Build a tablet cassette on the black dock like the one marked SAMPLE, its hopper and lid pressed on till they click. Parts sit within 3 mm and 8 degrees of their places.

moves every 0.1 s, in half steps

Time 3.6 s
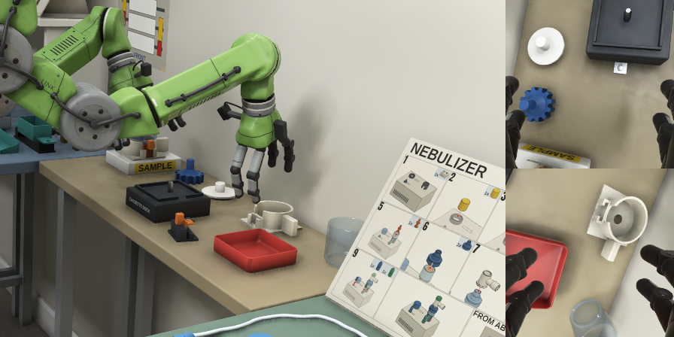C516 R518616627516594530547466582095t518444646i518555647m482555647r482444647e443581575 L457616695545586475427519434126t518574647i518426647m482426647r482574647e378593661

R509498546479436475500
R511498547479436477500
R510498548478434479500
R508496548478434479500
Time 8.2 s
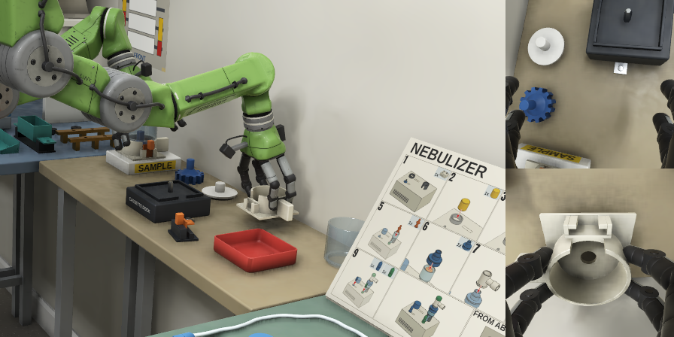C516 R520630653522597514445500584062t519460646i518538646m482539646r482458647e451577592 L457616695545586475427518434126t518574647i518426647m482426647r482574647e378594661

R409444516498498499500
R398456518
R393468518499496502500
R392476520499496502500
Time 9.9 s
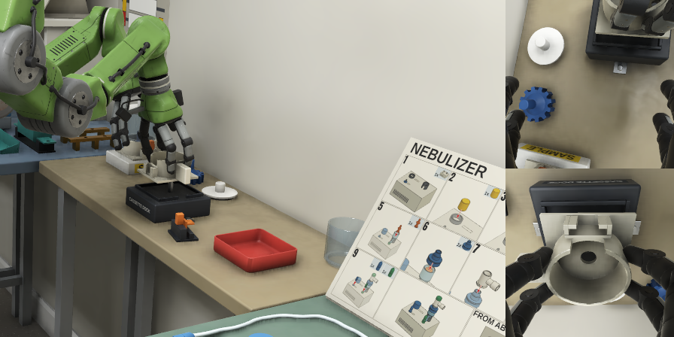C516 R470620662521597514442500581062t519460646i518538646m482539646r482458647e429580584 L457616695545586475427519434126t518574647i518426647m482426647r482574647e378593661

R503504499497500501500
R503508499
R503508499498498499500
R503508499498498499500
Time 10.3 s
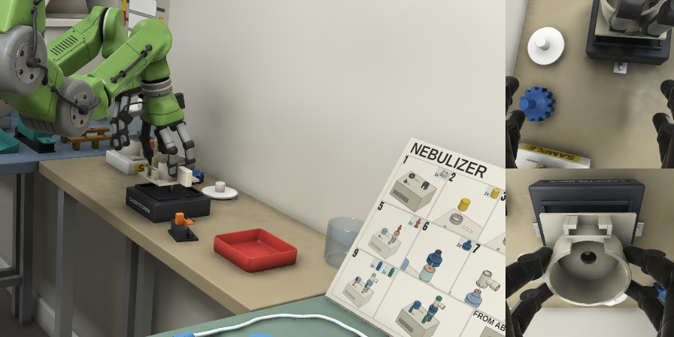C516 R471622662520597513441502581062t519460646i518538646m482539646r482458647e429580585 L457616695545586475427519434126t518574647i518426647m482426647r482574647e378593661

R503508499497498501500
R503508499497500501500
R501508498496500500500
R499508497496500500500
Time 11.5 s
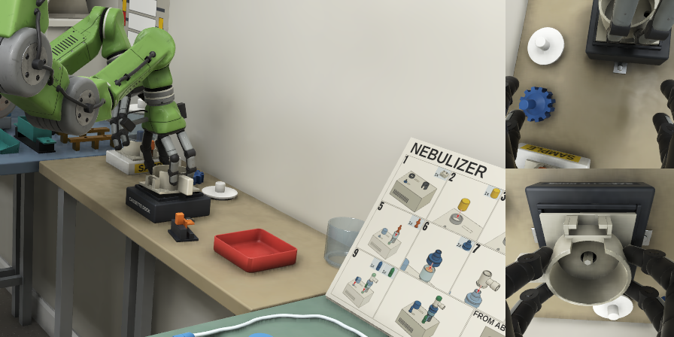C516 R472627663519598507441506580062t519460646i518538646m482539646r482458647e430580588 L457616695545586475427519434126t518574647i518426647m482426647r482574647e378593661

R498500499507500498500i501467491m501466491r501535491
R498500495511500498500i501467491m501466491r501535491
R498504493511500498500i501467491m501466491r502535491
R498508493509500499500i502467491m502466491r502535491
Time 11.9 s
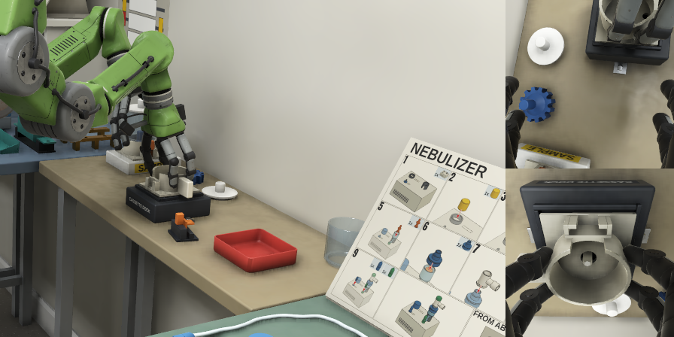C516 R472628662520597513441502580062t519460646i518538646m482539646r482458647e429582585 L457616695545586475427519434126t518574647i518426647m482426647r482574647e378593661

R498510495t499523495i502467491m502466491r502535491
R499508497i502467491m502466491r502535491
Ri502467491m502466491r502535491
Ri502469491m502466491r502535491
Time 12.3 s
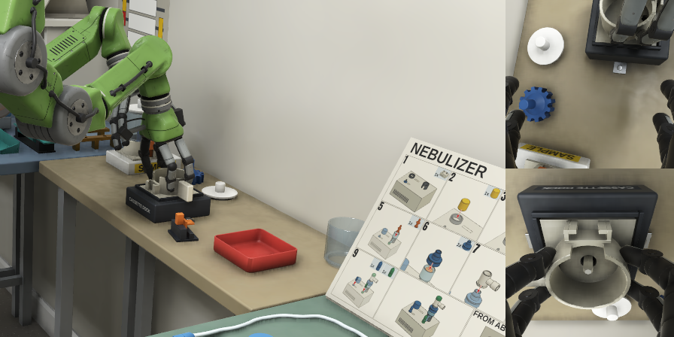C516 R471630662520597514441501580056t519463646i518535646m482540646r482457646e429583583 L456616695545586475427519434126t518574647i518426647m482426647r482574647e378593661

Ri502471492m502466491r502536492
Ri502471492m502466491r502536492
R504498501t499510499i501485498m501482498r501519498
R504496501t500501500i500500501m500500501r500501500
Rt500499500i500501500m500501500r500499500
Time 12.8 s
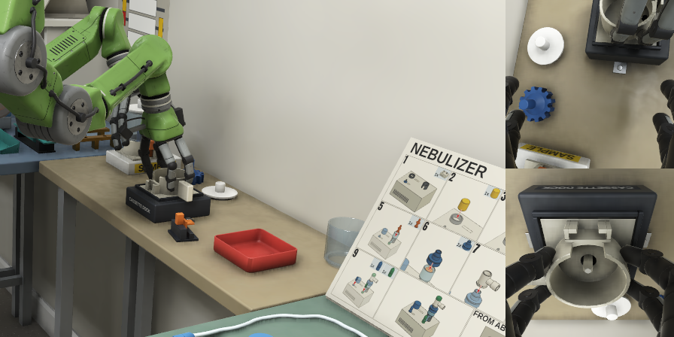C516 R471629662520597514440501580058t520462646i518536646m482541647r482456647e429583583 L456616695545586475427519434126t518574647i518426647m482426647r482574647e378593661

R504496501t500499500i500501500m500501500r500499500
Rt500498500i500501500m500501500r500498500
Rt500498500i500502500m500502500r500497500
Rt499493500i500510500m500507500r500493500
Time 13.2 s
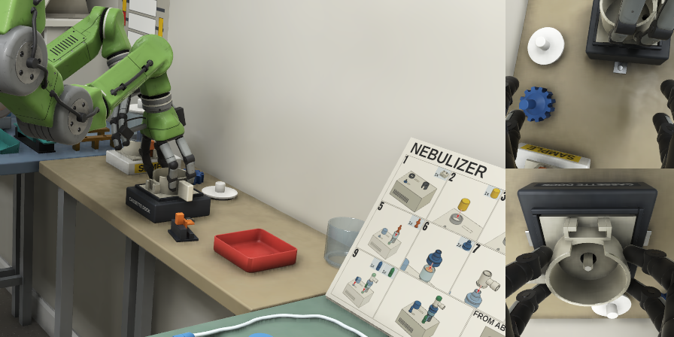C516 R471629662520597514441501581064t520458646i518539646m482543647r482453647e429583583 L457616695545586475427519434126t518574647i518426647m482426647r482574647e378593661

Rt499492501i500511500m500505500r500493500
R498486499r500497500e501488503 Le502502501
R498466499t499498500i500503500r500501500
R498450510t499501500i500499500r500504500
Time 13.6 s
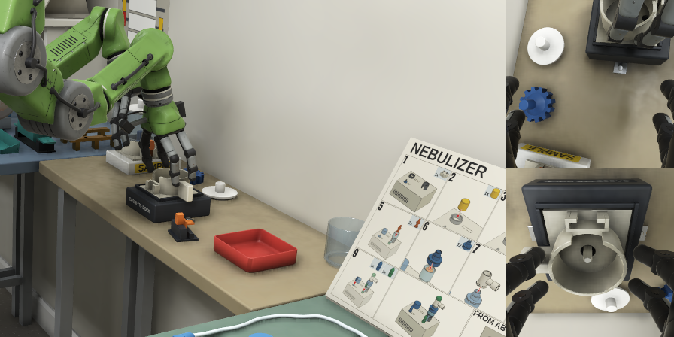C516 R472625662520597514441501581081t519452647i518548646m482547647r482449647e429581584 L457616695545586474427518434126t518574647i518426647m482426647r482574647e378594661

R502446530r500504500
R503454544t500501500
R505466544
R503478533
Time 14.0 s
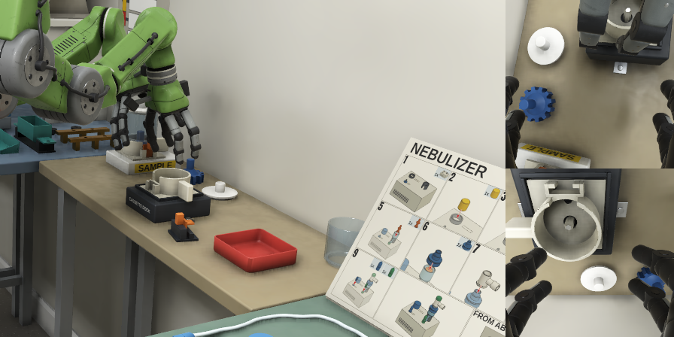C516 R472616671520597514441501581078t518453647i518547646m482547647r482452647e432576592 L457616695545586475427519434126t518574647i518426647m482426647r482574647e378594661

R501488513
hold
R498498495
hold
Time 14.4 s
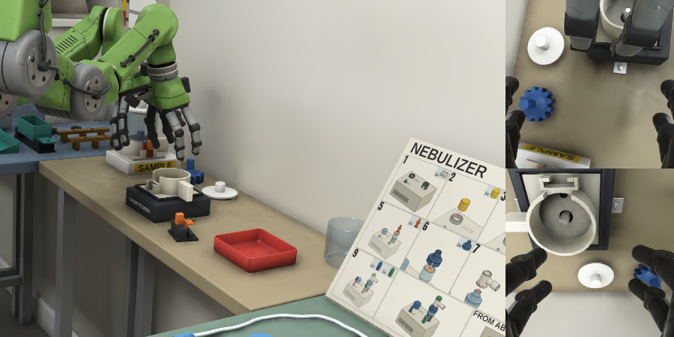C516 R472616672520597514441501581078t518453647i518547646m482547647r482453647e432575594 L457616695545586475427519434126t518574647i518426647m482426647r482574647e378594661

hold
R500500500
hold
R501500498
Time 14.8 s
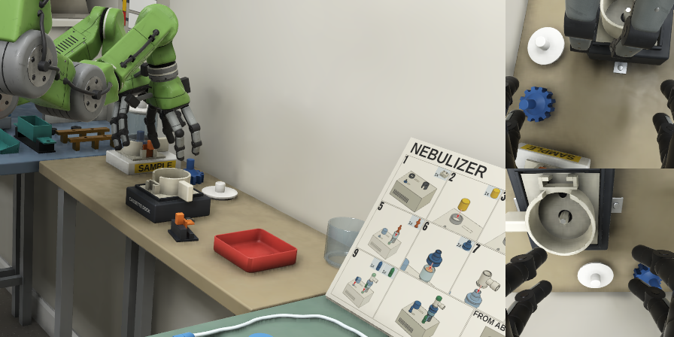C516 R473616672520597514441501581078t518453647i518547646m482547647r482453647e432575594 L457616695545586474427518434126t518574647i518426647m482426647r482574647e378594661

R500500496
hold
hold
Rt500501500i500497500m500498500r500503500 L475500487504500501500
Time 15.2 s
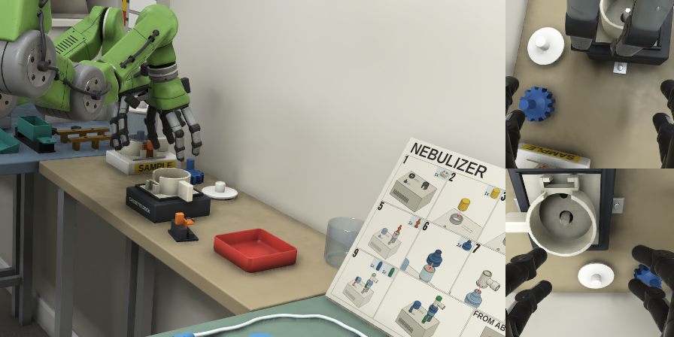C516 R473616672520597514441501581078t518453647i518547646m482547647r482453647e432575594 L456616695545586475427519434126t518574647i518426647m482426647r482574647e378594661

R499500504t500507500i500491500m500492500r500508500 L446500474512498502500
R500502523501498498500t500511500i500488500m500489500r500512500 L417502459524494505500
R501506549503494497500t500510500i500488500m500489500r500512500 L398502448535492509500
R503508580509486493500t500511500i500488500m500488500r500512500 L388502444541492511500
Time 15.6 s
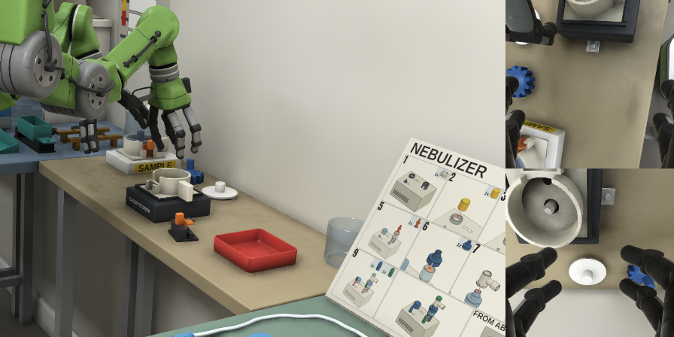C516 R473617679521596516438501579055t518464647i518535647m482536647r482464647e433575598 L438617687542590494429529435126t518574647i518426647m482426647r482574647e366599648

R503514601514480490500t500502500i500496500m500496500r500504500 L388504444543492511500
R505516613516478487500t500510498i500486497m500485497r500514497 L396506447539492510500
R507518615516478487500t500503500i500497500m500496500r500504500 L405504452533492508500e385486417
R508522607515480488500t500505499i500493499m500492498r500507499 L425502466521494506500
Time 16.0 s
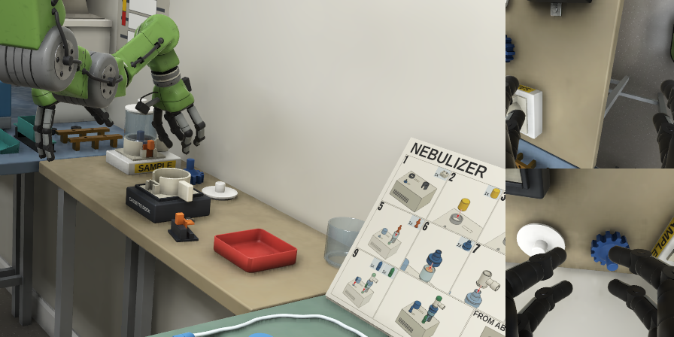C516 R475621703526593527427500569038t518471646i518526646m482526646r482474646e435573611 L417617677537591520431541440126t518574647i518426647m482426647r482574647e343600629

R509528593512482490500t500513497i500483495m500483495r500517495 L449500477509498503500
R511532562509488493500t500501501i500502501m500502501r500498501 L475502487
R511530534m500506502
R509518512t500493502r500489503 L500500496
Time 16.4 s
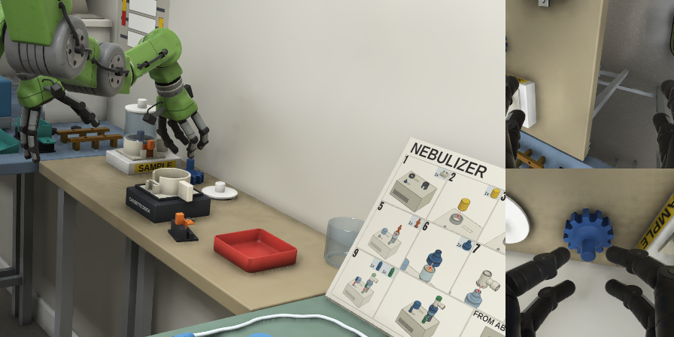C516 R477627715528591532423501564035t518474647i518525646m482525646r482475646e437570620 L413618676536591522431542441126t518574647i518426647m482426647r482574647e335598624

L500498496502500501500
R500498496
hold
hold
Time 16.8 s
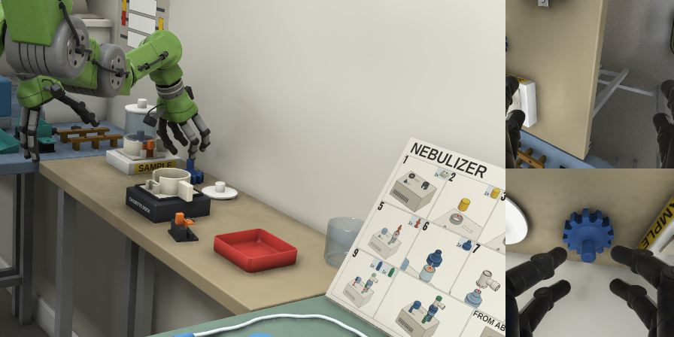C516 R477628715528590533423500564040t518472647i518528647m482528647r482472647e437570620 L413617675536591523431542441126t518574647i518426647m482426647r482574647e334598624

hold
L501500498
L501500496
hold
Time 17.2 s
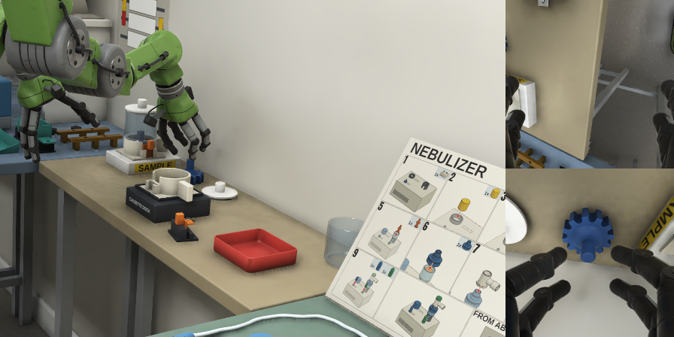C516 R477628715528590533423500564040t518472647i518528647m482528647r482472647e437570620 L413618676536591523431542441126t518574647i518426647m482426647r482574647e334598624

hold
hold
R509502505t500505500i500495500m500495500r500505500
R518506515
R520514516503500499500t500505500i500495500m500495500r500505500
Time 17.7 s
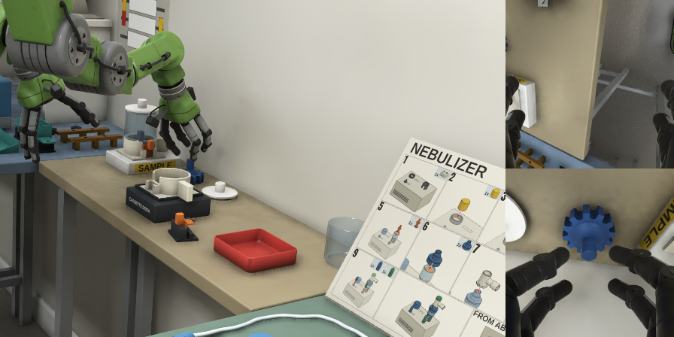C516 R479628716528590533423500564033t518475647i518525647m482525647r482475647e439568622 L413618675536591523431542441126t518574647i518426647m482426647r482574647e334598624

R512522513t500505500i500495500m500495500r500505500
R508524507t500505500i500495500m500495500r500505500
R507516505t500505500i500495500m500495500r500505500
R502510501t500505500i500495500m500495500r500505500
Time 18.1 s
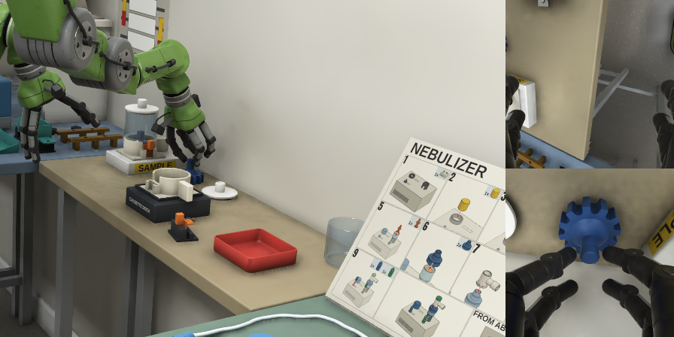C516 R481633719528590534423500564022t518481647i518519647m482519647r482481647e440567625 L413618675536591523431542441126t518574647i518426647m482426647r482574647e334598624

Rt500505500i500495500m500495500r500505500
Rt500505500i500495500m500495500r500505500
Rt500502500i500495500m500495500r500505500
Rt500499500i500500499m500495500r500505500
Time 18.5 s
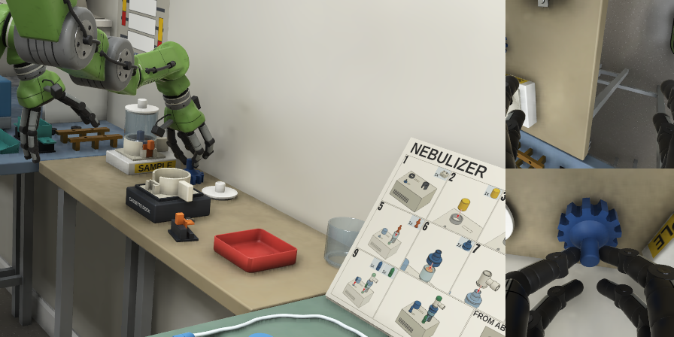C516 R481634719528590534423500564015t518485647i518516647m482514647r482486647e440567625 L413618675536591523431542441126t518574647i518426647m482426647r482574647e334598624

Ri500500499m500494500r500505500
Rm500494500r500505500
Rm500494500r500505500
Rm500495500r500506500
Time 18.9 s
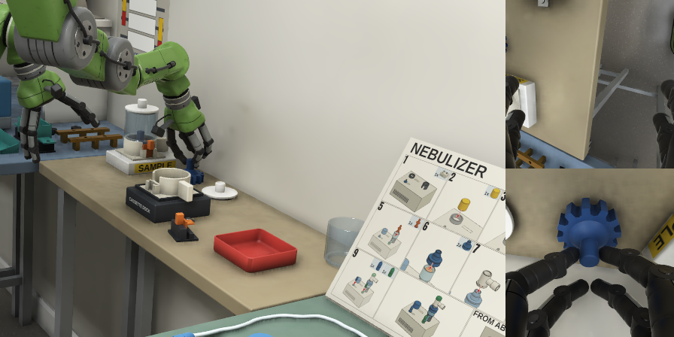C516 R481634719528590534423500564017t518484647i518516647m482507647r482492647e440567625 L413618675536591523431542441126t518574647i518426647m482426647r482574647e334598624

Rt500509497i500488496m500489495r500511495
Rt500518492i500476489m500478487r500522487
Rt500524488i500467482m500469479r500530479
Ri500469483r500529481
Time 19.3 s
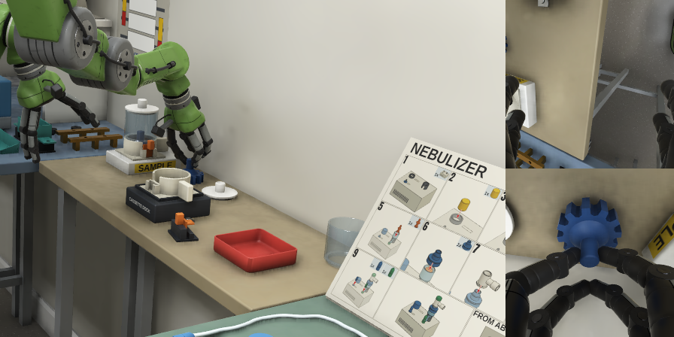C516 R481634719528590534423500564011t518487646i518514646m482505646r482495646e440567625 L413618675536591523431542441126t518574647i518426647m482426647r482574647e334598624

Ri500469483
R501496498t500522489m500471481
R501496496
hold
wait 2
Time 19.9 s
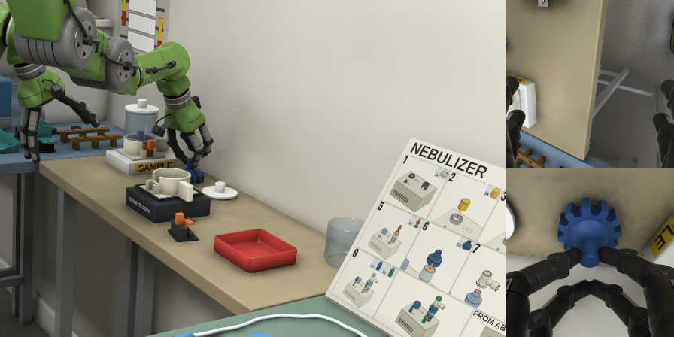C516 R481634719528590534423500564011t518487646i518514646m482505646r482495646e440567625 L413618675536591523431542441126t518574647i518426647m482426647r482574647e334598624

R498474489500502500500
R496450475
R493436444500506500500
R491436416500510500500
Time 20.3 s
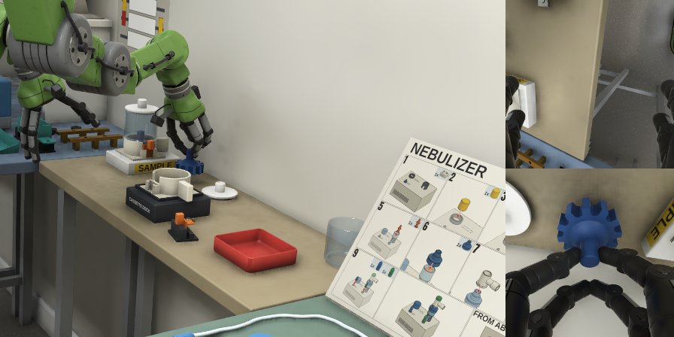C516 R481625714529590534424500565011t518487646i518514646m482505646r482495646e439570619 L413618676536591522431542441126t518574647i518426647m482426647r482574647e334598624

R489438398500514500500
R488442393498514499500
R489448391497514501500
R490450394497516501500
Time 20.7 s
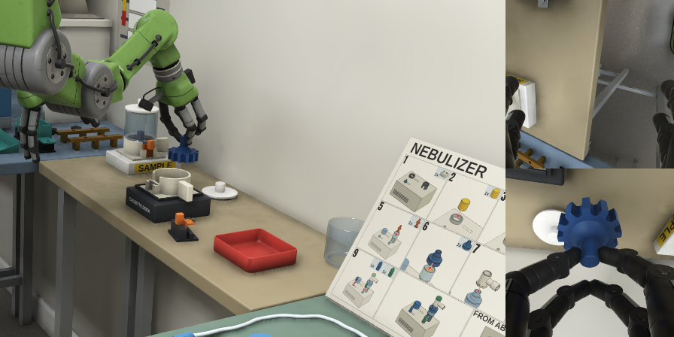C516 R478613693532589532430499572011t518487646i518514646m482505646r482495646e434576602 L413618675536591523431542441126t518574647i518426647m482426647r482574647e334598624

R491454392498516499500
R489460391498516499500
R489480398498512499500
R489500413497510501500
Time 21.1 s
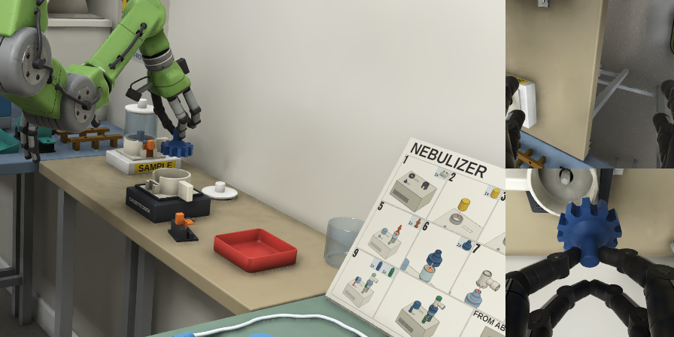C516 R476606671535589529438499578011t518487646i518514646m482505646r482495646e429579586 L413618675536591523431542441126t518574647i518426647m482426647r482574647e334598624

R494522442
R500532472
R499526491
R499510497
